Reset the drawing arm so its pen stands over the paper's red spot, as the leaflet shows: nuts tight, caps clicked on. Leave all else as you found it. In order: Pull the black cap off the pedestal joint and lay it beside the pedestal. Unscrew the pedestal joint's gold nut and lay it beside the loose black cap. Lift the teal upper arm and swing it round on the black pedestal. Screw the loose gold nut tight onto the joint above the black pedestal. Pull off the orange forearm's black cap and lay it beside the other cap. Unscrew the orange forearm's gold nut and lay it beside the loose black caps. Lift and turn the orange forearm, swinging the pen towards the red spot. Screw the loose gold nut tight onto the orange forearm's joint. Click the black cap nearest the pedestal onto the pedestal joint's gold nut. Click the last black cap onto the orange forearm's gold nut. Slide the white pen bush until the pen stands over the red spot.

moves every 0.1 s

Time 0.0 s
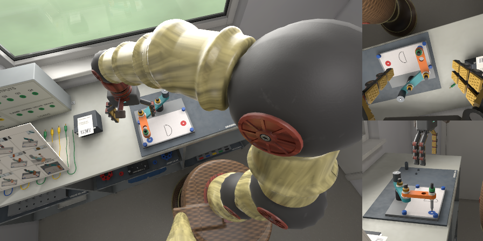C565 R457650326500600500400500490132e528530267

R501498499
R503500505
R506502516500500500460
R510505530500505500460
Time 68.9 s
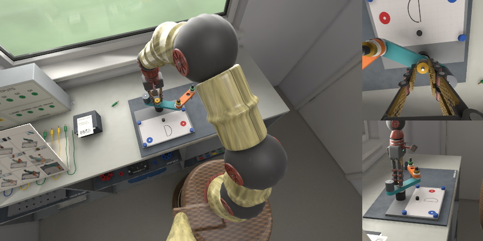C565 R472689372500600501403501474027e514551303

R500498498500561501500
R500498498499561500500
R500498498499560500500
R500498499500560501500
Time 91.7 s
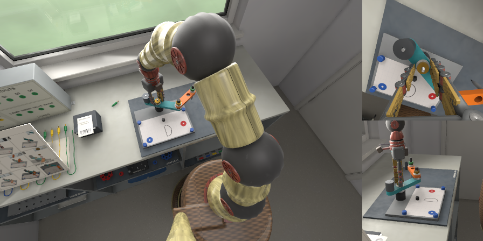C565 R472690372501600500572500570038e514551304

hold
R502490499
R502478499
R501465499500500501497
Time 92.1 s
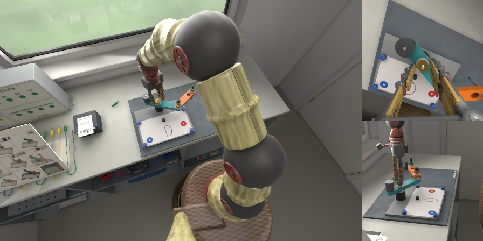C565 R472687371501600500572500569037e515549302

R501457499500501501500
R506458498500502500500
R514467497500503499500
R528480494500504500500
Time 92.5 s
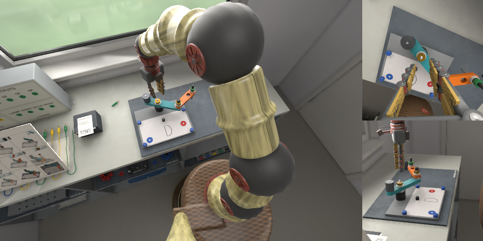C565 R475671371500600500574499567034e520543296

R542491492499507500500
R551497490499508500500
R551498491500507500500
R544498492500506499500
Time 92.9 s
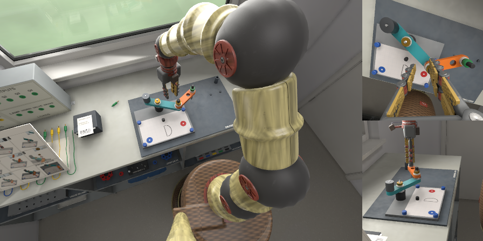C565 R494670367499600500580501560034e528538290

R534498493500505499500
R521499495500504499500
R510499497
hold
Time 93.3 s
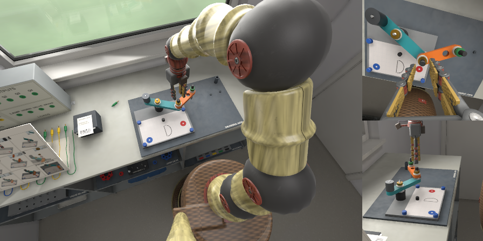C565 R501670366500600500583500556034e532537288

hold
R502510499
R502522498500500500475
R502527497
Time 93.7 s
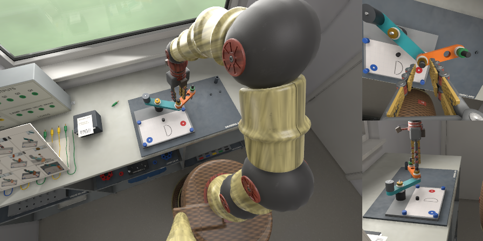C565 R501676366500600500583500556034e532538290

R501520498
R501510498
hold
hold
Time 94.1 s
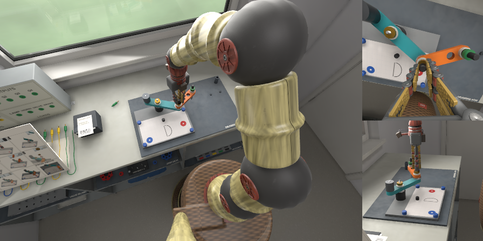C565 R501680365500600500583500556017e531540293

hold
hold
hold
R502494500
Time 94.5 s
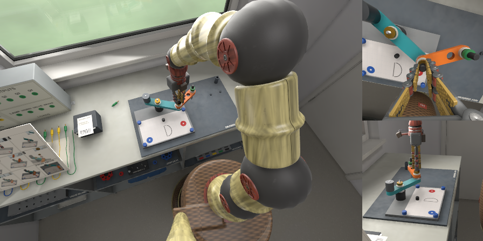C565 R501680365500600500583500556016e531540293

R502490499
R501484497
R498483493
R492487483500498500500
